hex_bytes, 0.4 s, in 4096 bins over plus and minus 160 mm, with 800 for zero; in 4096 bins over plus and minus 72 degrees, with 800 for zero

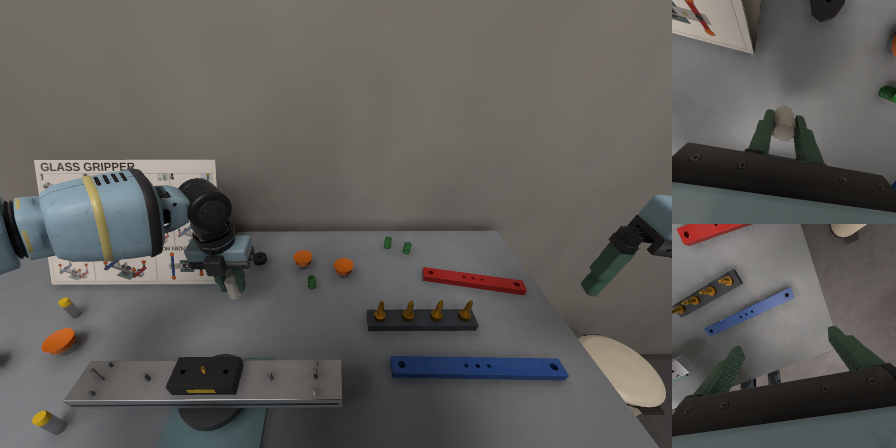R 383 271 215, -1 100 0, 98 1 -21, 110. L -221 460 385, 0 100 1, 100 0 2, 26. Base. Camera 535, 0 61 79, 100 0 0

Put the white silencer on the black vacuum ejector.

800800800800800800000425871559800800800FDF800800800
